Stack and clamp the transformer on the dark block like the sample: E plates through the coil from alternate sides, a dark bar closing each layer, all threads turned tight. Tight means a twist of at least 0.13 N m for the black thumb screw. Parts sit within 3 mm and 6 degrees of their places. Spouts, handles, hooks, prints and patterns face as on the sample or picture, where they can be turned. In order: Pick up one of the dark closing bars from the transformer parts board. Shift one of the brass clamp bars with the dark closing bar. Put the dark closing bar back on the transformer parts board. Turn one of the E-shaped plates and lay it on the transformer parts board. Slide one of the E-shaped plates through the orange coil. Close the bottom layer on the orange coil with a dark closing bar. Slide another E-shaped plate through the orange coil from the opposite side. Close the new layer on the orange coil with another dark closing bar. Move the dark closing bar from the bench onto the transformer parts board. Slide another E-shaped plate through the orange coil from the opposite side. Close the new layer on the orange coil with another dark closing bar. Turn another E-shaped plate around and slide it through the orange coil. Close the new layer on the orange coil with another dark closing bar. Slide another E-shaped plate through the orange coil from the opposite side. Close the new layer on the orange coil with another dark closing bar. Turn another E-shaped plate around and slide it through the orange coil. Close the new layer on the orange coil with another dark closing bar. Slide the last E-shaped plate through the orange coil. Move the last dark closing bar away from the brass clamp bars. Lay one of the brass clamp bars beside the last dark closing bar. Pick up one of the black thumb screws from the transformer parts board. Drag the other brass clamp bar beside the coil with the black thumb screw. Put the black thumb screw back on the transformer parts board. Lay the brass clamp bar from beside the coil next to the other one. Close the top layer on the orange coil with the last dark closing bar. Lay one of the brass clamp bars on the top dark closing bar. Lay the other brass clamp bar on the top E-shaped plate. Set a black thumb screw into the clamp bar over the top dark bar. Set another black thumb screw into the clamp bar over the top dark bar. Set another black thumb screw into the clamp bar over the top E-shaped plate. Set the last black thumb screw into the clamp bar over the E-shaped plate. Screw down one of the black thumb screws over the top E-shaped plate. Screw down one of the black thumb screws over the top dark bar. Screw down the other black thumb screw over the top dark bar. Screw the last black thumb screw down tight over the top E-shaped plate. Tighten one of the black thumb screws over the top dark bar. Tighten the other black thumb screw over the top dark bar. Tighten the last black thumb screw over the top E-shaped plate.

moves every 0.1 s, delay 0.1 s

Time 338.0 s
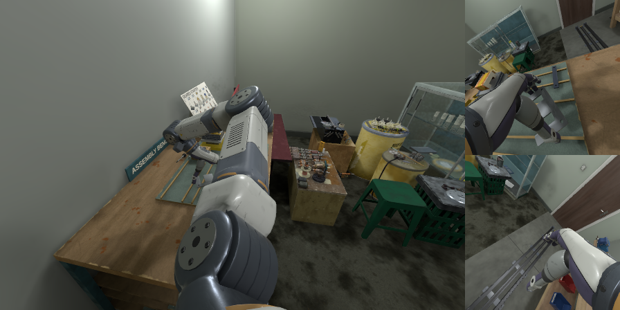C531 R642569246500600500599500512096t515488623i521606624m504606625r487607622l472604602e595547166 L481615398510597480402506482096t517522618i521388621m503403623r487407622l472390598e510538367 E583531

L513471522498466499500
L514471523498467498500
L515473525498466497500
L516478526498467498500
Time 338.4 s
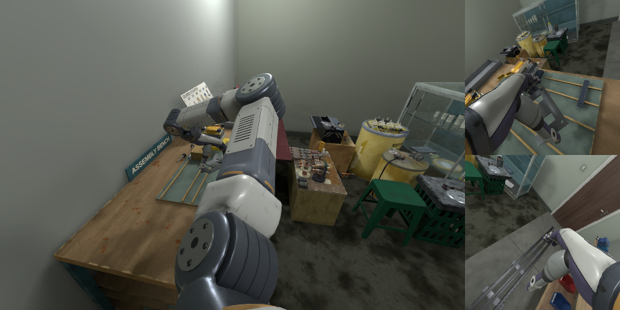C531 R642569246500600500599500512096t515488623i521606624m504606625r487607622l472604602e595547166 L487602408522596484422507438096t517522618i521388621m503403623r487407622l472390598e516531364 E583531

L517483528498467498500
L520490530499466497500
L521497531499466497500
L521500532500466497500
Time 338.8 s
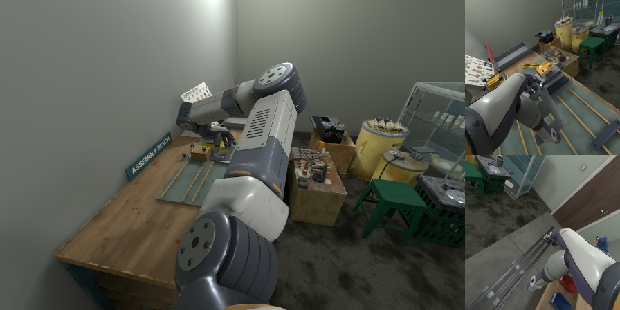C531 R642569246500600500599500512096t515488623i521606624m504606625r487607622l472604602e595547166 L495597421531595495461508408096t517522618i521388621m503403623r487407622l472390598e526525359 E583531

L521500532500466498500
L522500532500466498500
L522500532501466498500
L522500532501466498500
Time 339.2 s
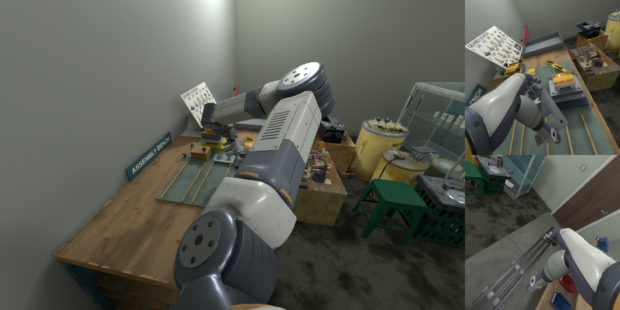C531 R642569246500600500599500512096t515488623i521606624m504606625r487607622l472604602e595547166 L504597435534594511510508401096t517522618i521388621m503403623r487407622l472390598e538524352 E583531

L522500531501467498500
L520500528501471498500e516506491
L516500523502476499500e511507495
L514499521502479499500e513517497
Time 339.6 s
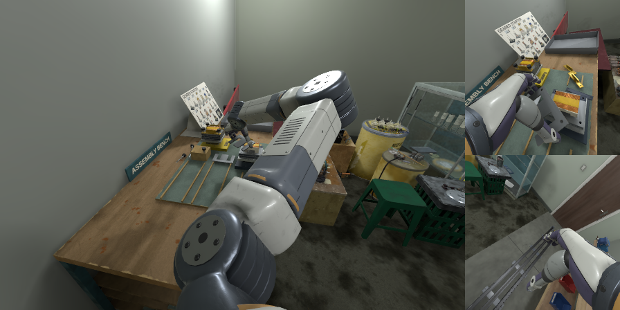C531 R642569246500600500599500512096t515488623i521606624m504606625r487607622l472604602e595547166 L512597448529592526552508415096t517522618i521388621m503403623r486407622l472390598e547527347 E583531

L514498520502480499500
L514499521502479499500e521552499
L514499520502479499500e516564502
L515500521502478498500e504566506
